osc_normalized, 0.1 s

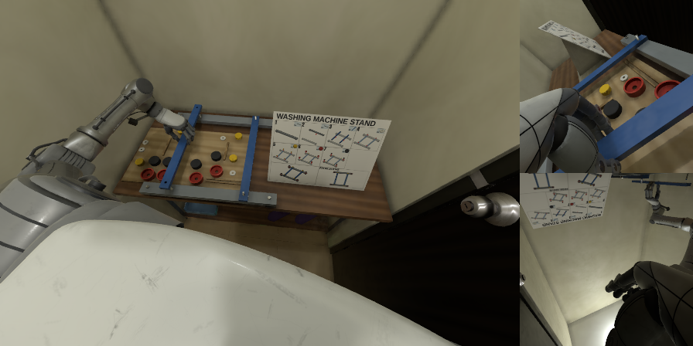R 80 -290 192, 44 -35 82, 52 85 9, 104, tips 9 -10 133, 25 112 135, 7 113 135, -11 113 131. L 498 552 102, 0 0 -100, -28 96 0, 30, tips 15 -28 134, 25 -73 136, 7 -74 135, -12 -74 131. Base. Camera 115 29 718, 49 20 -85, 38 -93 0

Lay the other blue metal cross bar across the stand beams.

[0.000, 0.000, 0.000, 0.000, 0.000, 0.000, -1.00, 0.000, 0.000, 0.000, 0.000, 0.000, 0.000, 0.000, 0.000, 0.000, 0.000, 0.000, 0.000, 0.000, 0.000, 0.000, 0.000, 0.000, 0.000, 0.72, -0.006, 0.050, 0.031, 0.004, -0.037, 0.019, -0.004, -0.019, 0.006, -0.001, -0.011, 0.004, 0.000, 0.000, 0.000]
